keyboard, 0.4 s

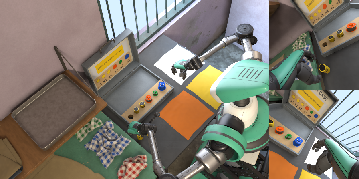R 120 1591 1140, 1 100 0, -71 0 71, 52, tips 15 13 124, 24 80 125, 6 80 125, -10 40 66, -21 39 59. L -145 1651 794, 0 100 0, 80 0 -59, 56, tips 15 -12 125, 24 -82 126, 6 -82 125, -10 -40 66, -21 -39 60. Base. Camera 1751, -8 83 55, 100 10 0

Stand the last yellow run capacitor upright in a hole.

R> r1 L> d2 f7 w3 x1
